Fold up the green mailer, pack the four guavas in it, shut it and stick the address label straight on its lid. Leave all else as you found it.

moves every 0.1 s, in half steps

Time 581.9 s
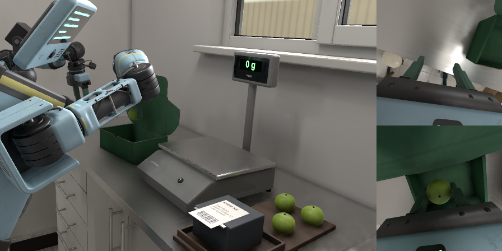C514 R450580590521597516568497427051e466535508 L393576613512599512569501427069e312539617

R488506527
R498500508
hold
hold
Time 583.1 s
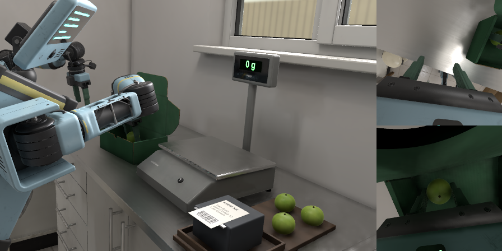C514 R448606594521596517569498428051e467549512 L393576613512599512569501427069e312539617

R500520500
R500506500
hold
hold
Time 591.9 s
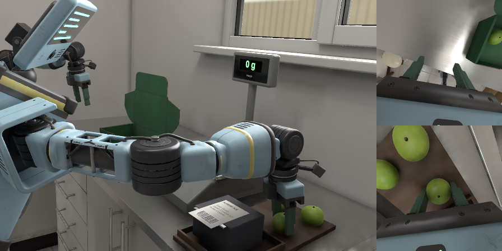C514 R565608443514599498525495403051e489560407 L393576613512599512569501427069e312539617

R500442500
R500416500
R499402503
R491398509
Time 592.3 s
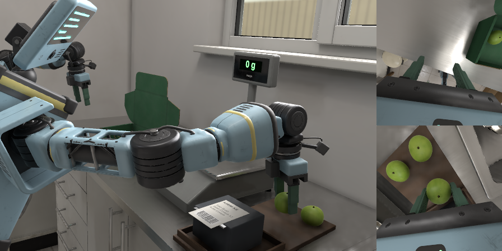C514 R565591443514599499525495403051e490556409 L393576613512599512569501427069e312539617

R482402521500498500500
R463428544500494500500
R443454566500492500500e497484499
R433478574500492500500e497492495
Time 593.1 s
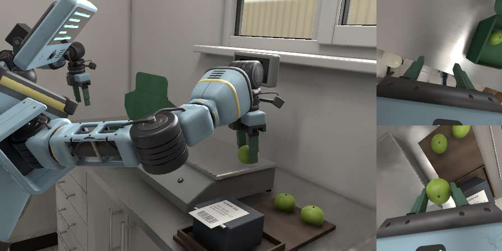C514 R541573469515599500534495406051e490550411 L393576613511599512569501427069e312539617

R428496581503492501500
R429496578501492502500
R427494579501492502500
R428496581503492501500
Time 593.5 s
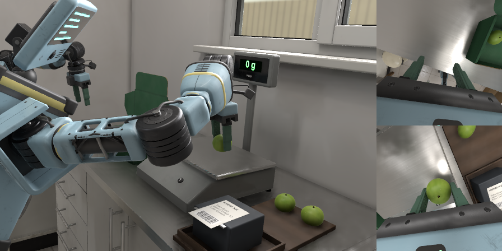C514 R526572487516599502540495408051e492547418 L393576613512599512569501427069e312539617

R428496581503492501500e509478541
R427494579500492500500e507472546
R429494578502492499500
R428496581503490501500
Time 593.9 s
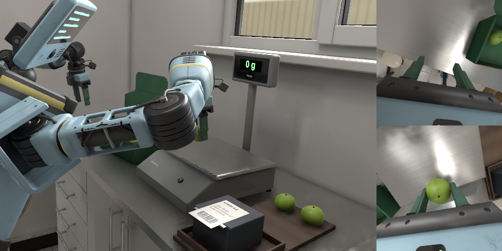C514 R510571505516599504545496411051e494542428 L393576613512599512569501427069e312539617

R430494580503492501500
R429494578500492500500e500474571
R429494578500492500500e497474573
R429494578503492501500e492474573
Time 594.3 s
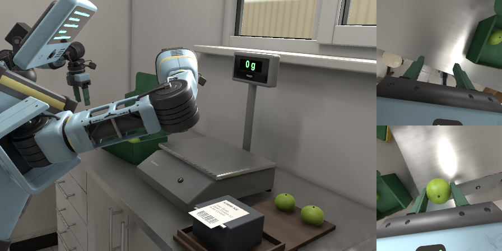C514 R495570522516599505551496414051e495537444 L393576613512599512569501427069e312539617

R430494580503492501500
R431496582502490499500
R432502584502490499500
R438508587503490498500
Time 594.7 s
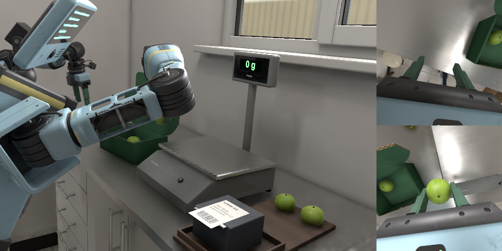C514 R480570540516598508557497418051e492533462 L393576613512599512569501427069e312539617

R445512590505490497500e471490585
R452520591504490495500e468494582
R458526592506488494500e466504583
R462532592506488494500e464510579
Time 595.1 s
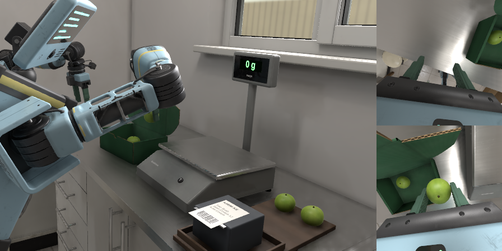C514 R469574561518598512563498423051e486532481 L393576613512599512569501427069e312539617

R465532590506490494500
R472528577504490495500
R480518555504492495500
R492510527
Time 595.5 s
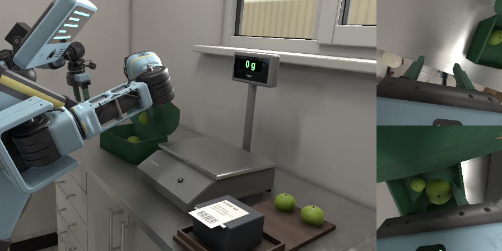C514 R463580577521596516569497427051e478535495 L393576613512599512569501427069e312539617

R499502507
hold
hold
R500524500
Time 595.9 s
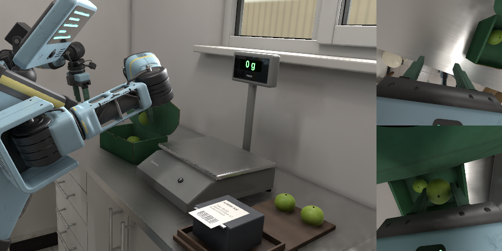C514 R462581578521596517569497427051e478535496 L393576613512599512569501427069e312539617

R500552500
R500578500
R500590500
R497584499
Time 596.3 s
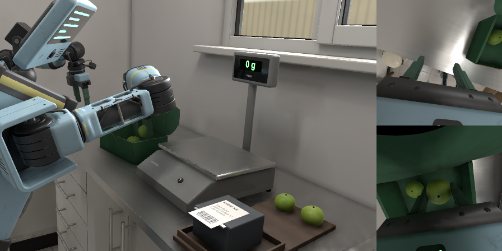C514 R462596579521596517569498428051e481543497 L393576613512599512569501427069e312539617

R497566499
R499550498
R502538499
R500520500
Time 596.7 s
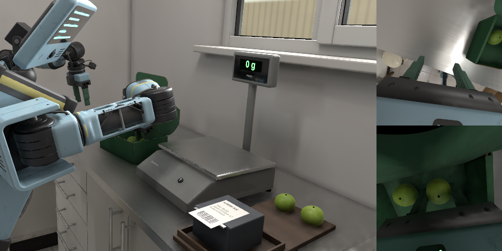C514 R462608578521596517569498428051e482549497 L393576613512599512569501427069e312539617

R500506500
hold
hold
R499498498500500500519
R499490498
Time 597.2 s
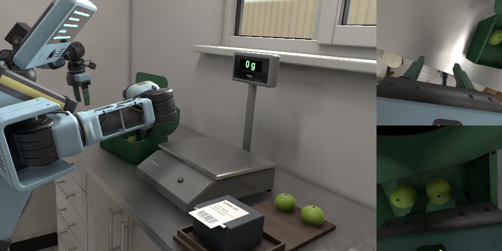C514 R462609578521596517569498428054e482550497 L393576613512599512569501427069e312539617

R494466494e499478494
R490442490e497462490
R486418483e497454486
R489404472498502501500e499450478
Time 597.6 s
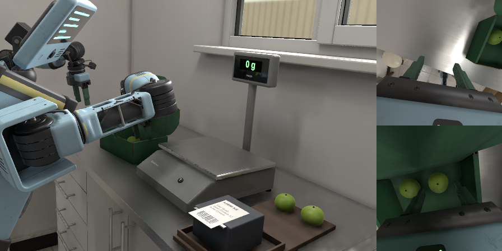C514 R460597576521596517569498428070e481542495 L393576613512599512569501427069e312539617

R504408454497504504500e510452460
R520420441496506505500
R538432428496510505500
R549448420494512506500
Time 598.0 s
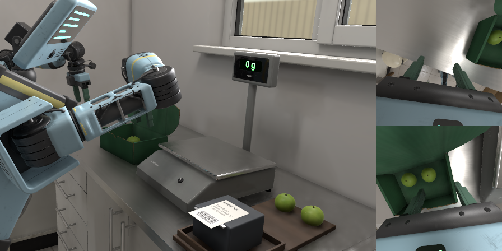C514 R464579564520597514565498424070e485534484 L393576613512599512569501427069e312539617

R557456418494512506500
R562464418496510505500
R568472421497510502500e524494420
R575482424496508500500
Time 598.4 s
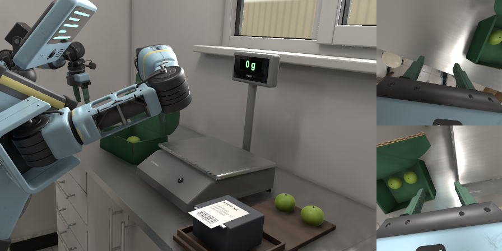C514 R477571545517598510559498419070e491532467 L393576613512599512569501427069e312539617

R581492428497506499500
R586498432499506498500
R588502435499506498500
R588506435498506497500e508512436
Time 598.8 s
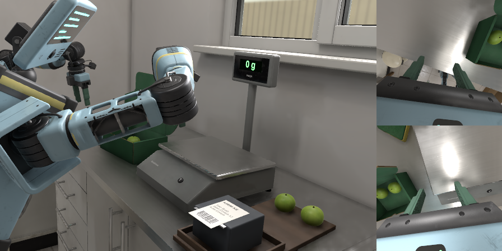C514 R495570530518598508555497416070e495536450 L393576613512599512569501427069e312539617

R588506435498506497500
R586504436500506496500
R588506435
R589506434498504497500
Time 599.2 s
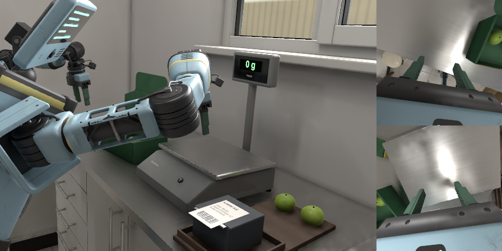C514 R514571515521598507552495414070e496540437 L393576613512599512569501427069e312539617

R588504435498506497500
R588504435500506496500e496512461
R589504434500506496500e496506468
R588504435500506496500
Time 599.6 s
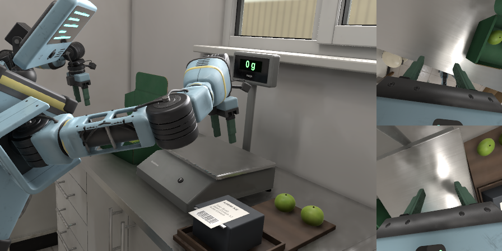C514 R534572501523597505548493412070e495543429 L393576613512599512569501427069e312539617

R588506435500504496500
R586506436500504496500
R588504435500506496500
R588504435500506496500
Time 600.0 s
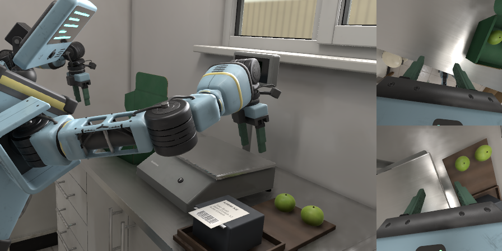C514 R553572486525597504544492411070e495546425 L393576613512599512569501427069e312539617

R588508435498506497500
R583516440498506497500
R568542453500504496500
R548568467e505520497
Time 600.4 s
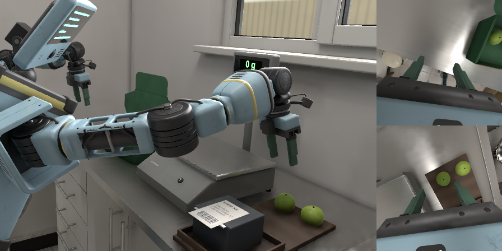C514 R570577474526596503541491409070e496548428 L393576613512599512569501427069e312539617

R524572482e503522489
R507560496e498520485
R500534500
R498510501
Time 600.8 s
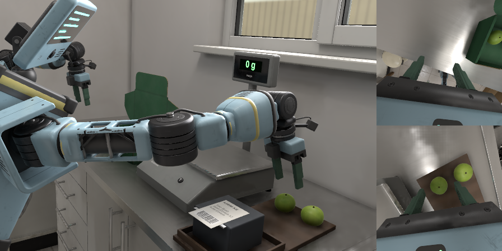C514 R573590471527596503541491409070e496552425 L393576613512599512569501427069e312539617

hold
hold
R500526500
R498552501
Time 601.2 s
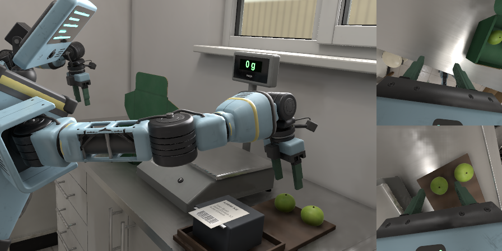C514 R573592471527596503541491409070e496553425 L393576613512599512569501427069e312539617

R497562499
R499554498500502500500
R500550500
R500542500
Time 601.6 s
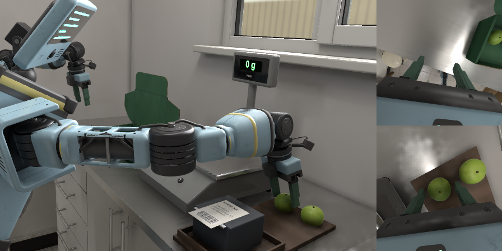C514 R573604472527596503540491409070e496557423 L393576613512599512569501427069e312539617

R500524500
hold
R498500501
hold
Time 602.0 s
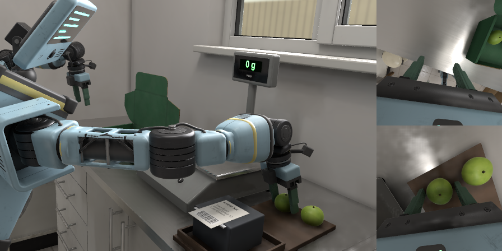C514 R573608472527596503541491409070e496558423 L393576613512599512569501427069e312539617

R499500498500500500497
hold
R500500500500500500497
hold
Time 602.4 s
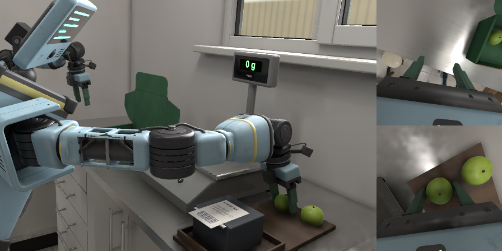C514 R573608472527596503541491409064e496558423 L393576613512599512569501427069e312539617

R500500500500500500497
hold
R500500500500500500497
hold
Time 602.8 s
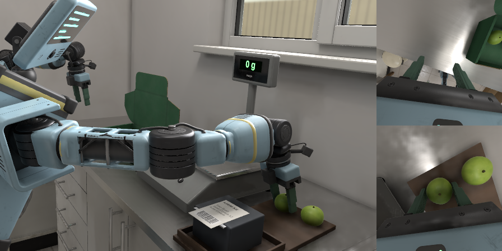C514 R573608472527596503541491409058e496558423 L393576613512599512569501427069e312539617

R500500500500500500497
hold
R500500500500500500497
hold
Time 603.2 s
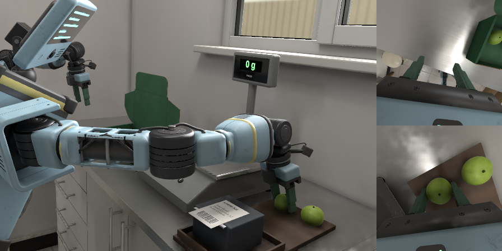C514 R573608472527596503541491409054e496558423 L393576613512599512569501427069e312539617

R500500500500500500497
hold
R500500500500500500497
R500500500500500500497
R500500500500500500497
R500500500500500500497
R500500500500500500497
R500496500
R500472500500500500497
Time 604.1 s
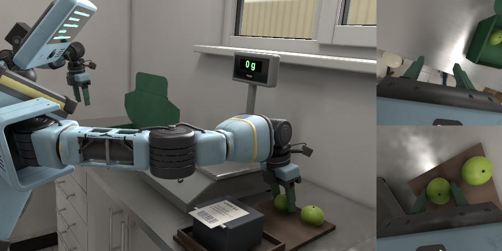C514 R573607472527596503541491409051e496558423 L393576613512599512569501427069e312539617

R501442502
R501416502
R499400503
R489396509500498500500
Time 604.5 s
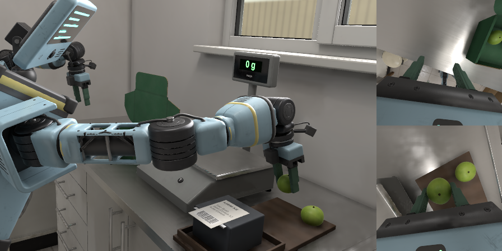C514 R573590472527596503540491409051e496553425 L393576613512599512569501427069e312539617

R474404519
R451430539499496503500e492468502
R428456556
R418478562500496504500
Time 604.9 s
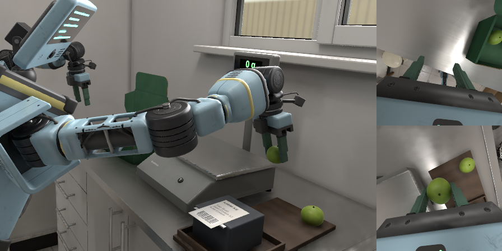C514 R562574479527596503542491410051e495546426 L393576613512599512569501427069e312539617

R412490565500494504500
R411496566500494504500
R411496566502496503500
R411496566502496503500e502488515
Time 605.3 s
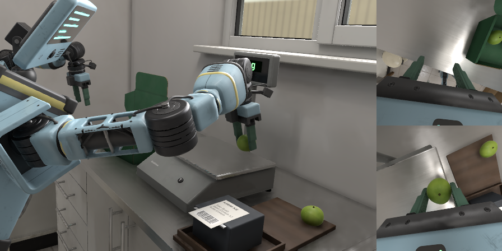C514 R543573493525597504546492411051e495546426 L393576613512599512569501427069e312539617

R412496567500494504500e501484522
R412494567500494504500e502486529
R412494565500494504500e503486535
R412494565500494504500e502482540
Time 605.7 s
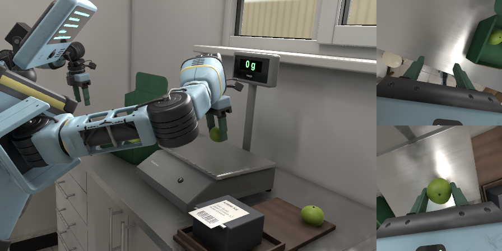C514 R524572508523597505549493413051e495542432 L393576613512599512569501427069e312539617

R412494567500496504500e500480546
R412494567502496503500
R412492565502494503500
R412494565500494504500
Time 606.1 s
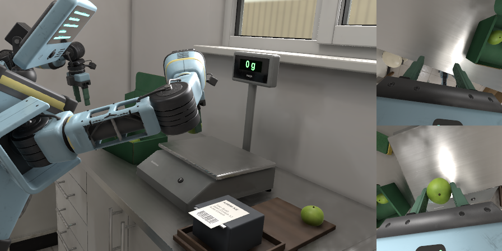C514 R508571521521598507552495415051e495538443 L393576613512599512569501427069e312539617

R412494565500494504500e491478567
R412494567502494503500e487476567
R413494566502496503500e483478569
R413498566500496504500e480482575
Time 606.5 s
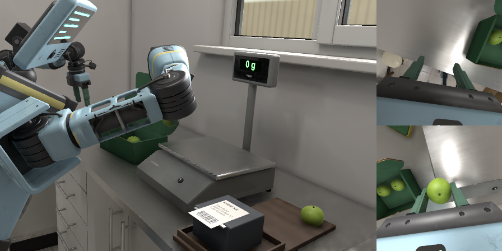C514 R486570537518598508556497417051e493533458 L393576613512599512569501427069e312539617

R416502567499494503500e477484577
R417508569499492503500e473490579
R418512571499492503500e468494582
R419518572499492503500e463498582
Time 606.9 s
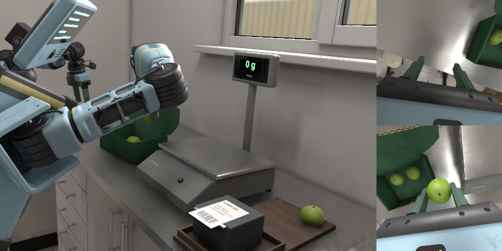C514 R468572552516598508560497420051e487531476 L393576613511599512569501427069e312539617

R420520574499492503500e457500583
R422522573497492504500e453506584
R423522572497492504500e448508579
R423522572499492503500
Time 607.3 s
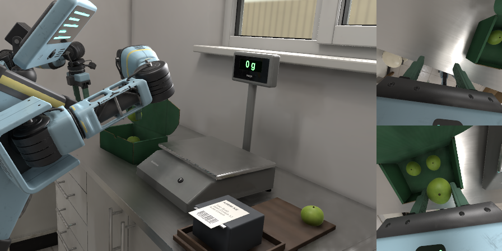C514 R451576569513599507565497424051e477532494 L393576613512599512569501427069e312539617

R424524570499492503500
R438518557499494503500
R455512543499496503500
R478506522
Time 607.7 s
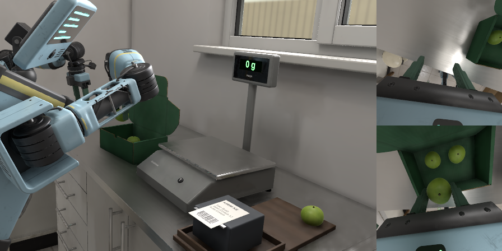C514 R437581582510599506568497427051e466535508 L393576613512599512569501427069e312539617

hold
hold
hold
R500524500
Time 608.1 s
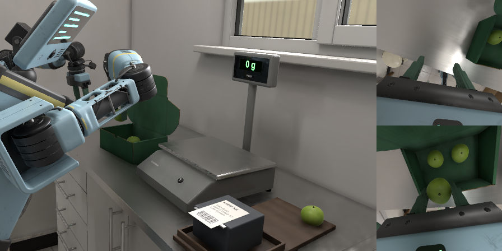C514 R436581582510599506569497427051e465535509 L393576613512599512569501427069e312539617

R497552499
R499578498
R499588498
R498582497500498500500
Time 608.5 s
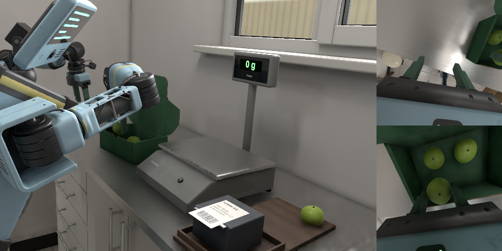C514 R436596582510599506569498427051e468543510 L393576613512599512569501427069e312539617

R499568498e506526503
R499550498
R499536498
R500520500
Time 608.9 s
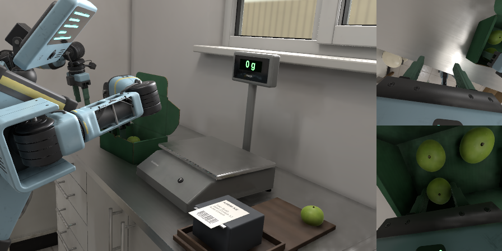C514 R436607582510599507569498428051e469548510 L393576613512599512569501427069e312539617

hold
hold
hold
R500496500500500500519
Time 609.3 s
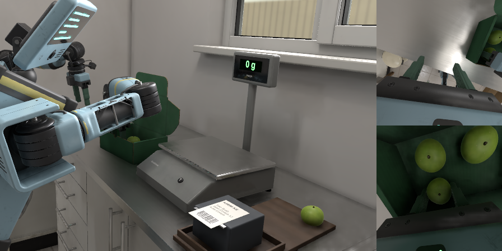C514 R436609582510599507569498428051e469548510 L393576613512599512569501427069e312539617

R500490500
R498468497
R497444495
R498420492
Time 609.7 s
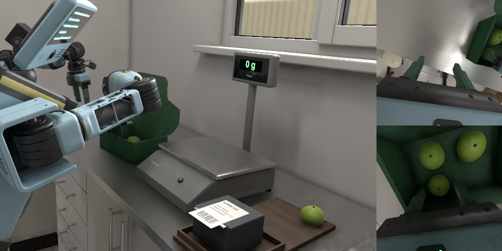C514 R436600581510599507569498428070e469545510 L393576613512599512569501427069e312539617

R502408487500502500500
R520410470500504500500
R544424455501504497500
R563446444501506497500
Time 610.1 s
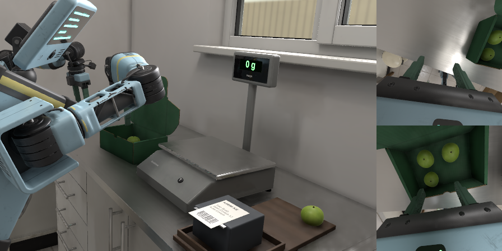C514 R440583575511599507568498426070e472535503 L393576613512599512569501427069e312539617

R572462437502508499500e553476427
R576472435503508498500
R577472437503508496500
R577474437501508497500
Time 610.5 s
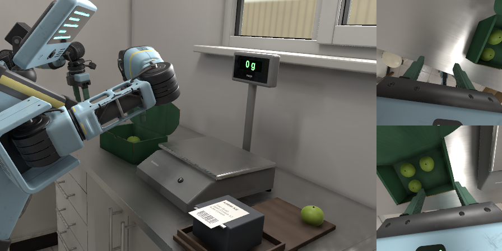C514 R458575559514599509562498422070e483532486 L393576613512599512569501427069e312539617

R579474436501506497500
R580478435501506497500e531494421
R579480433500508496500
R581486432500508496500
